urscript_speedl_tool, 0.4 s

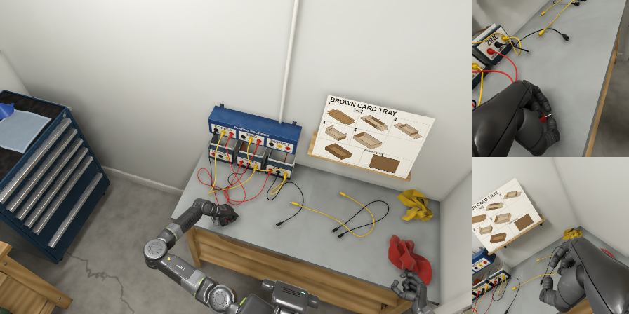R 549 1231 376, -54 42 73, 81 1 59, 9, tips 17 29 106, 18 64 108, 6 43 74, -10 40 66, -22 39 59. L -47 1607 763, 11 98 -18, -87 1 -49, 4, tips 18 -33 106, 18 -60 108, 6 -43 74, -10 -40 66, -21 -39 59. Base. Camera 1602, -1 81 59, 100 1 0

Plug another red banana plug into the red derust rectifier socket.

speedl(in_tool([0.000, 0.000, 0.000, 0.00, 0.00, 0.00]), a=5) # right
rq_move(230) # right
set_thumb([0.000, 0.000, 0.000]) # right
set_index([0.000, 0.000, 0.000]) # right
set_middle([0.000, 0.000, 0.000]) # right
set_ring([0.000, 0.000, 0.000]) # right
set_little([0.000, 0.000, 0.000]) # right
speedl(in_tool([0.001, 0.000, 0.000, 0.00, 0.00, 0.00]), a=5) # left
rq_move(255) # left
set_thumb([0.000, -0.013, 0.001]) # left
set_index([0.003, 0.013, 0.002]) # left
set_middle([0.000, 0.000, 0.000]) # left
set_ring([0.000, 0.000, 0.000]) # left
set_little([0.000, 0.000, 0.000]) # left
set_base([0.000, 0.000, 0.000])
